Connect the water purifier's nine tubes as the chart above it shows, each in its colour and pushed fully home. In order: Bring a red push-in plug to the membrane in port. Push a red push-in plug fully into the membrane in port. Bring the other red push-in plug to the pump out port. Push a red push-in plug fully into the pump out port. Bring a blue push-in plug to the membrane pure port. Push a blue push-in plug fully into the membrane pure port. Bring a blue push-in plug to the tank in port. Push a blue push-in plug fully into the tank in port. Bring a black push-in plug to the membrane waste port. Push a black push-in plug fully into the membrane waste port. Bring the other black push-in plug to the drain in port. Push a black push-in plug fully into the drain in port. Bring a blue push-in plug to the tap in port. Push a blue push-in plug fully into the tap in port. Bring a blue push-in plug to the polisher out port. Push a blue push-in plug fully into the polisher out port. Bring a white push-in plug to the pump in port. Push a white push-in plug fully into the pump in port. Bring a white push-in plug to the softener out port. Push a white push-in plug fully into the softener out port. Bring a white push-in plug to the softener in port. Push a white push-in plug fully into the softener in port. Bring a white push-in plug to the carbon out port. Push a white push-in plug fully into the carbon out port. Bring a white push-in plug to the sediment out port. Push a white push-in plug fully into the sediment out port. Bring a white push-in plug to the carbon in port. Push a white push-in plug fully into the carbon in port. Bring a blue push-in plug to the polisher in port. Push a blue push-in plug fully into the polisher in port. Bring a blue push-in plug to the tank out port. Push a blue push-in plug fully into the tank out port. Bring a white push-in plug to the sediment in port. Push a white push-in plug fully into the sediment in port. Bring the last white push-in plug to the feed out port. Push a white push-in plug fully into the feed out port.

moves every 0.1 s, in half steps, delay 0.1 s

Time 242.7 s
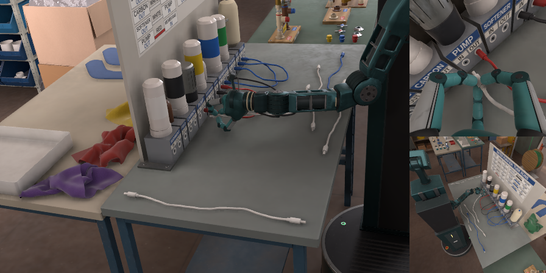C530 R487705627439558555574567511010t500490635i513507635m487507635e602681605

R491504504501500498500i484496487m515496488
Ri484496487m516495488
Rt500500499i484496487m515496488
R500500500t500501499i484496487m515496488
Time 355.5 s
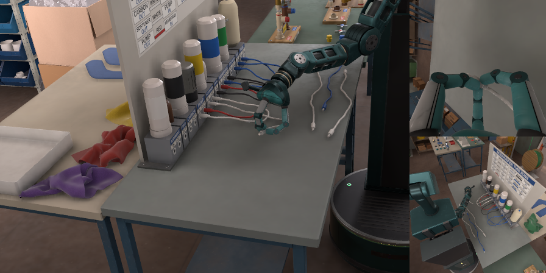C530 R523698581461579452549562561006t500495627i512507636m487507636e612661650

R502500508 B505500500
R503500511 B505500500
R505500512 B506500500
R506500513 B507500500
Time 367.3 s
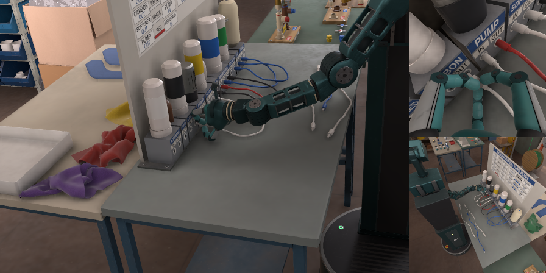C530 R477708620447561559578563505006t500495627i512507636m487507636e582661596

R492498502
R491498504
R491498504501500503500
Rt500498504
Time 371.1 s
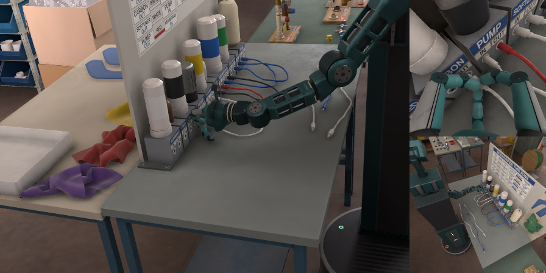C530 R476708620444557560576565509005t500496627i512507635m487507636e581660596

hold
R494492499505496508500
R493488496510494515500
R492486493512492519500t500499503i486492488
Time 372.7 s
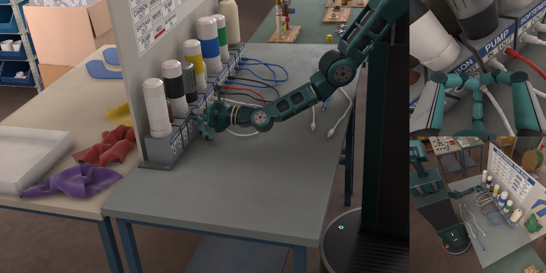C530 R474705619434545560567572520007t500494629i512507636m486508636e581660596

hold
hold
R495494501t500503499i486492489m514491489
R497494501500500500500t500501500i495497497m505497497
Rt500499500i501500500m500500501
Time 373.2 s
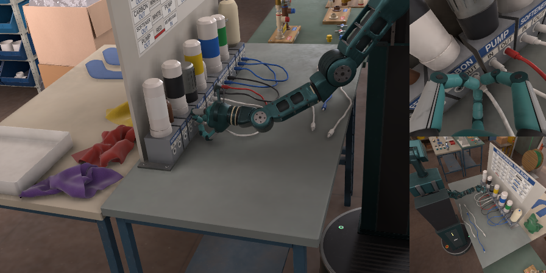C530 R474705619434545560567571520007t500494629i512507636m486508636e581659596

Rt500498500m499501500
Rt500497500i502501500m498501500
Rt500497500i502501500m498501499
Rt500496500i504502500m497502499
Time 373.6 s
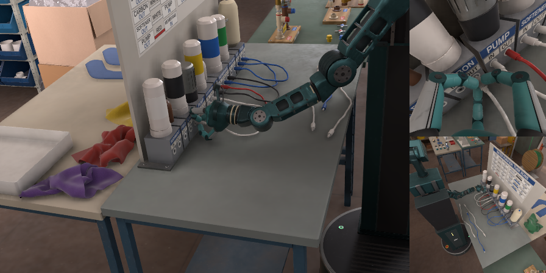C530 R473704619434545561567571520011t500492629i513508636m484509637e581660596

R501500498499498502500t500496501
R507500497496494502500m498501500
R514502497494490506500t500497501m499500500
R520502498493486508500t500497502m501500500
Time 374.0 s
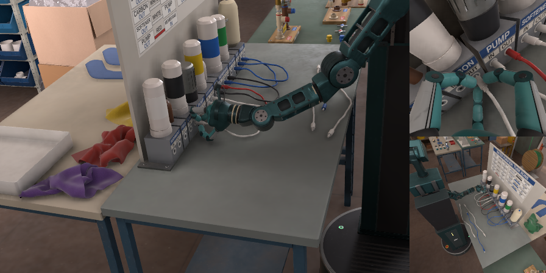C530 R474704619432545558566573521018t500488630i517510636m482511636e583661597

R521502496493486508500t500495504
Rt500495505
R505500499t500495504
Rt500497503
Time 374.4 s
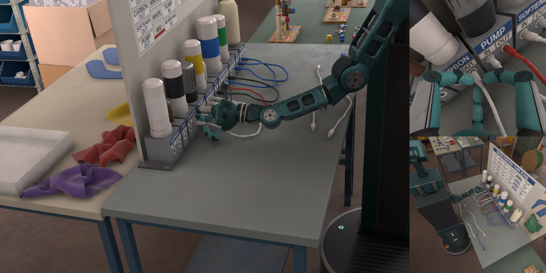C530 R477704618426544551561576523021t500483634i517510636m482510636e591667599

Rt500498502
hold
hold
Rt500505500i496498500m504498500
hold
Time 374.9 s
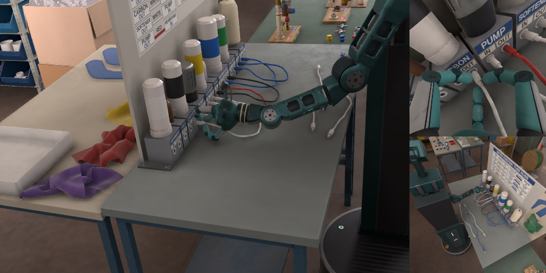C530 R477704618426544551561576523023t500480636i517510636m482510636e591667599

Ri496498500m504498500
Rt500504500i496497500m504498500
R499500502t500504500i496497500m504498500
Rt500504500i496498500m499500500
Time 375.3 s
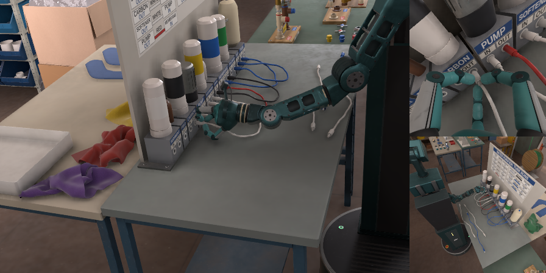C530 R477705618426544551561576523013t500486636i513507637m486508636e591667599

Rt500500499i498499498m502499498
Rt500500498i497498496m504498497
Rt500502498i496497497m506496497
Ri495497497m507496497
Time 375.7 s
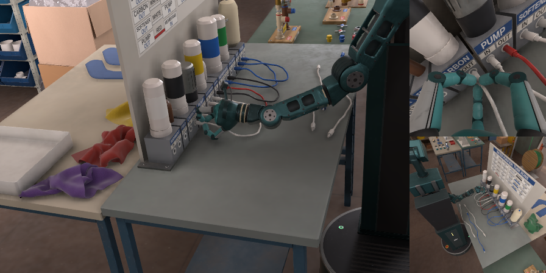C530 R477705618426544551561576523009t500488635i510506635m487507636e591667599

Rt500503499i494497497m507496497
Ri493496496m508496496
Rt500502499i493496495m508495495
Ri492495494m509495494
Rt500502499m510494494
Ri491495493m510494493
Rt500502499i490494493m511494493
Ri489494492m512493492
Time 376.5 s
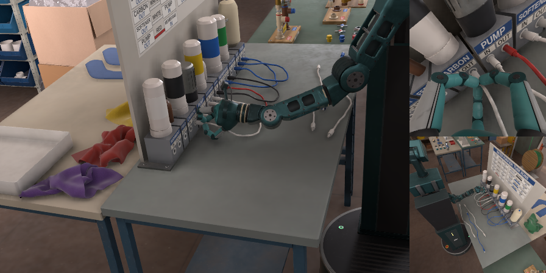C530 R477705618426544551561576523005t500494632i510506636m488507637e591667599

Ri489494491m512493491
Rt500502499i488493491m513493491
Rt500502498i488493490m513492490
Rt500502498i487493489m514492489
R496500502t500501499i489493491m513493491
R492500502t500497502i493496495m508496495
R488498505t500494503i497498498m504498498
R483498506t500496502i495497497m505497497
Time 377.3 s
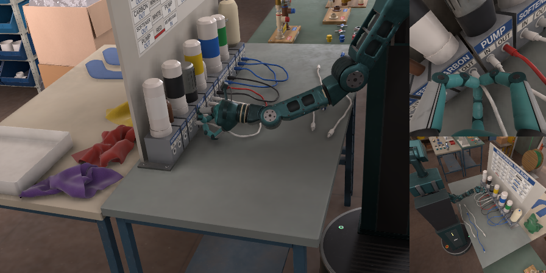C530 R477705618426544551561576523005t500494633i510506636m488507636e591666599

R479498508t500502498i490495493m510494493
R478496510499500502500t500506496i488493492m513493491
R478498510t500503498i491495495m510494494
Rm511494494
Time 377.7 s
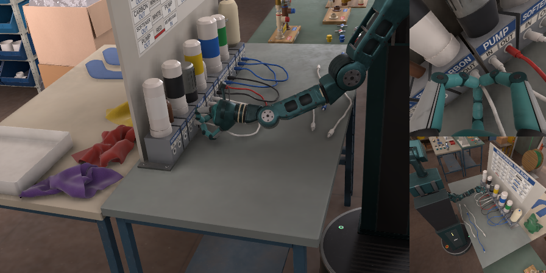C530 R476705618426544551561576523005t500495631i510506634m487507635e588665599

Ri490494495
hold
Rt500500501i491495495m510494495
Rt500497502i494497498m507496497
Rt500496503i495497499m505497499
R495494504i496498499
R512490500500502500500t500493503i500500501m501499500
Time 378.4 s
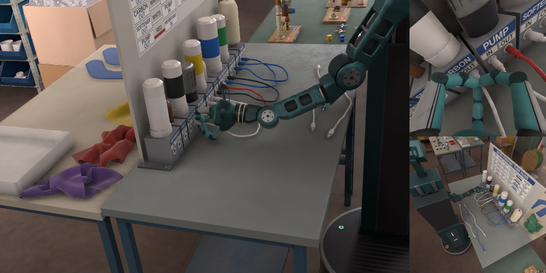C530 R476705618426544551561576523006t500493632i510506635m487507635e588665599

R532482493500500500500t500491502i505503500m498501500
R550470486498496499500t500491502i507504501m497502500
R562456479497484498500m497502500
R565448473495466497500
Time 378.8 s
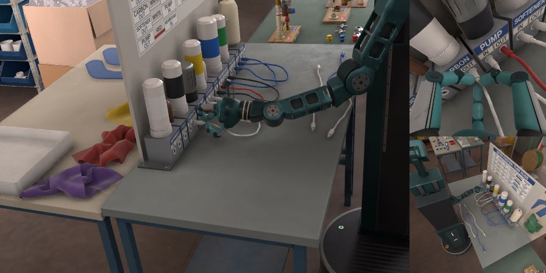C530 R481701617426545550561576522016t500483636i513508636m486508636e598670600

R555450474494458499500
R534466478496468500500
R522492487498482496500
R518504492500488493500
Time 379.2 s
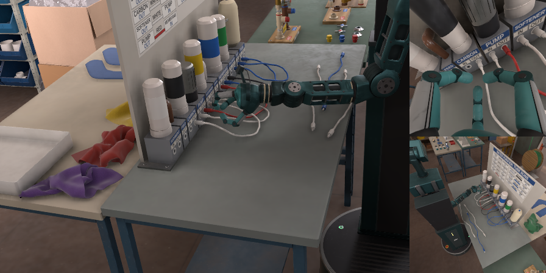C530 R492692612417548529556576534022t500481637i516510637m483510637e615676603

R518504492500488493500
R517498491499488495500
R517498491499488495500
R517500491499486495500
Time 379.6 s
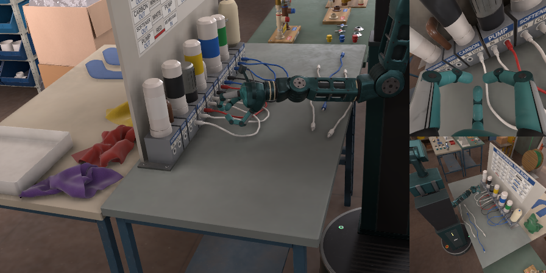C530 R496693609417552521556574538022t500481637i517510637m483510637e619677604

R517500491498486496500
R523502488499482495500
R549506476497468486500
R575510463495452476500
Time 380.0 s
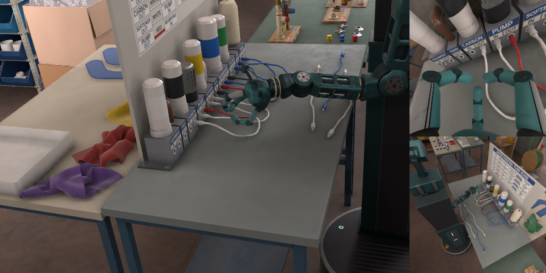C530 R499693607417554513554573543022t500481637i517510637m483510637e623677604

R590512458496444472500
R593512457496442472500
R593512457494442471500
R593512457494442471500
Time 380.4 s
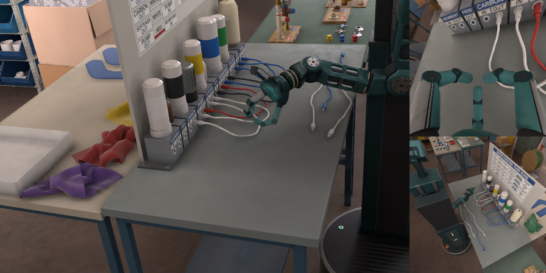C530 R515695599427567484548565559022t500481637i517510637m483510637e630678604

R595510458494442471500
R595510461495442469500
R594510463495442469500
R588508466496446472500
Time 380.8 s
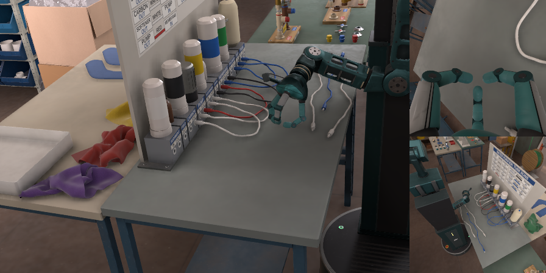C530 R539698588459579454530559575022t500481637i517510637m483510637e628677605

R571508475497456477500
R550506483498470485500
R526504492498484492500
hold
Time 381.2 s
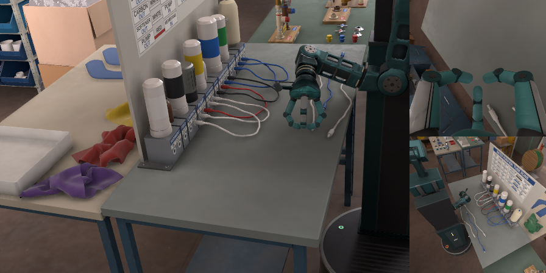C530 R555700582488582444514557581022t500481637i517510637m483510637e625677607

hold
hold
hold
hold
R499500497
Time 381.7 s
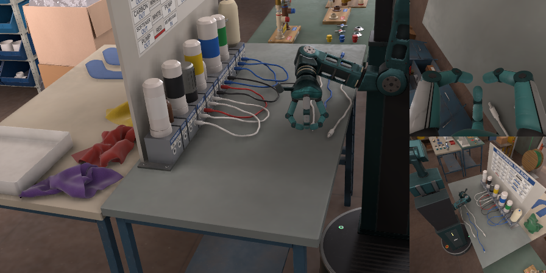C530 R556700582490582443513557581022t500481637i517510637m483510637e625677607

hold
hold
hold
B496500500
B484500501
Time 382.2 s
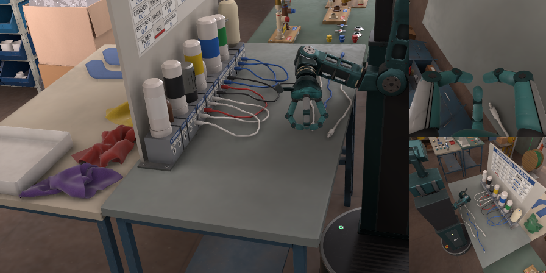C530 R556700582490582443513557581022t500481637i517510637m483510637e625677607

B468500503
R503498507498500499500 B455500504
B446500505
B442500506
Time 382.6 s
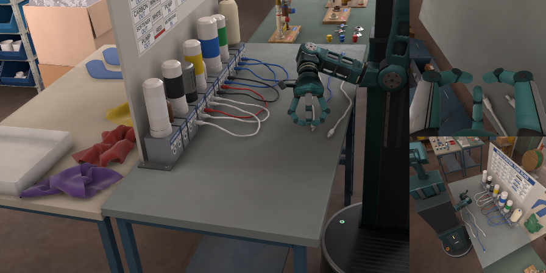C530 R560701591491582444513557581022t500481637i517510637m483510637e628677618

B443500506
B450500505
B461500504
B476500502
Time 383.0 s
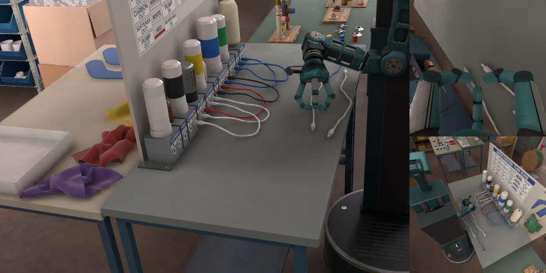C530 R568700614492582443512558581022t500481637i517510637m483510637e636677640

hold
hold
hold
hold
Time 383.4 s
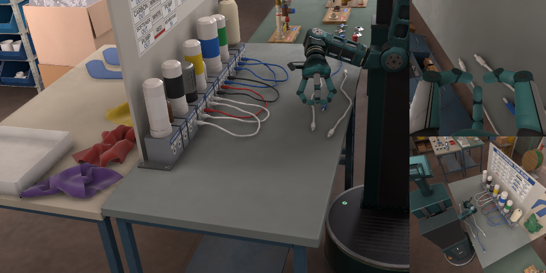C530 R570700619492582443511558581022t500481637i517510637m483510637e638677646

R501498505
hold
hold
hold
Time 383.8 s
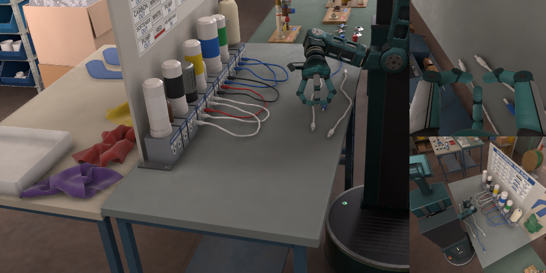C530 R570700619492582443511558581022t500481637i517510637m483510637e638677646

R491514483500504500500
R483526469500508500500
R482538464500508500500
R483544466500508500500
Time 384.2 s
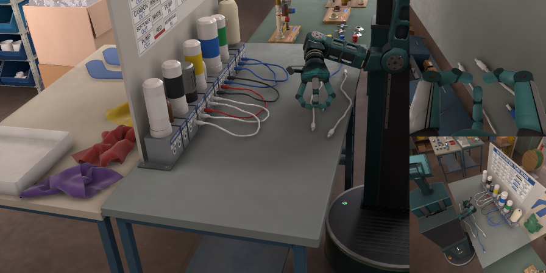C530 R568703616491582443514558581022t500481637i517510637m483510637e639677645

R487544476500506500500
R490536485502504501500
R495530492
R499526497
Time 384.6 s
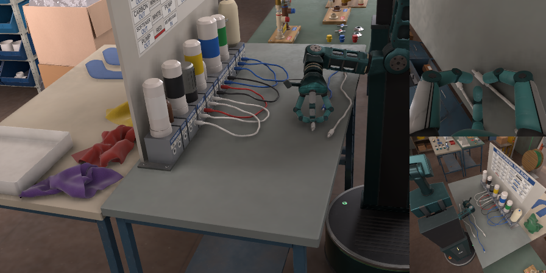C530 R565712610489582444517557580022t500481637i517510637m483510637e640677644

R500516500
hold
hold
Rt500504500i498499501m502499501
